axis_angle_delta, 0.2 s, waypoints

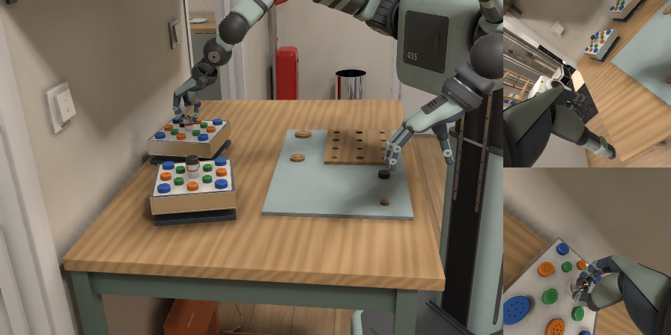R 615 -326 106, -1 -1 -100, 65 -76 0, 22, tips 12 22 104, 20 57 105, 5 57 105, -8 34 49. L 415 339 182, 1 0 -100, -90 44 -1, 81, tips 13 10 103, 18 -89 104, 3 -89 105, -11 -90 102. Base. Camera 1006 1014 563, -35 -84 -40, -91 41 -5

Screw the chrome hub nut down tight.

right position: 0.1 0.2 0.1; rotation: -0.02 0.00 -1.00 18.8; gripper: 2.3; thumb: 0.0 0.0 0.0; index: 0.0 0.0 0.0; middle: 0.0 0.1 0.0; ring: 0.0 0.0 0.1
left position: 0.0 0.0 0.0; rotation: -0.11 -0.15 0.98 0.4
base: 0.0 0.0 0.0
